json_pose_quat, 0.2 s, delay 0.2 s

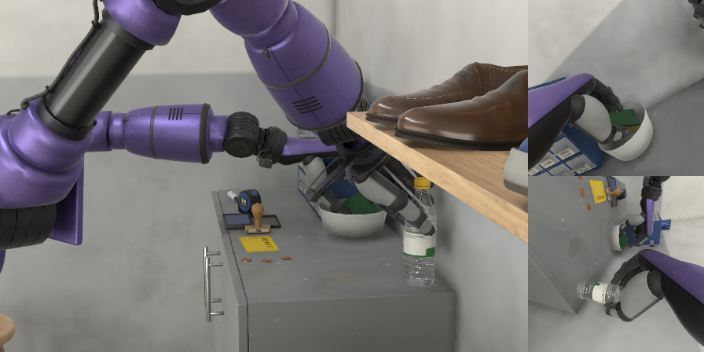R 790 -698 937, 53 -47 -71, 67 74 0, 56, tips 26 41 217, 37 124 219, 7 123 218, -22 118 213, -48 122 191. L 1041 -407 886, 41 -33 -85, -67 53 -52, 48, tips 27 -42 218, 42 -114 219, 11 -118 220, -17 -71 114, -37 -69 103. Camera -622 -1435 1350, 77 61 -20, 62 -78 -1
{"right": {"position": [0.790, -0.698, 0.937], "rotation": [0.357, 0.332, 0.862, -0.136], "gripper": 0.056, "thumb": [0.026, 0.041, 0.217], "index": [0.037, 0.124, 0.219], "middle": [0.007, 0.123, 0.218], "ring": [-0.022, 0.118, 0.213], "little": [-0.048, 0.122, 0.191]}, "left": {"position": [1.041, -0.407, 0.886], "rotation": [0.116, -0.419, 0.867, -0.246], "gripper": 0.048, "thumb": [0.027, -0.042, 0.218], "index": [0.042, -0.114, 0.219], "middle": [0.011, -0.118, 0.220], "ring": [-0.017, -0.071, 0.114], "little": [-0.037, -0.069, 0.103]}}

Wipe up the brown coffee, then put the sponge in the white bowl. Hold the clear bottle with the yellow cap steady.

{"right": {"gripper": 0.076, "thumb": [0.026, 0.026, 0.217], "index": [0.037, 0.138, 0.219], "middle": [0.007, 0.137, 0.219], "ring": [-0.022, 0.137, 0.213], "little": [-0.048, 0.141, 0.191]}, "left": {"gripper": 0.071, "thumb": [0.026, -0.033, 0.217], "index": [0.042, -0.129, 0.219], "middle": [0.011, -0.130, 0.219], "little": [-0.037, -0.069, 0.104]}}
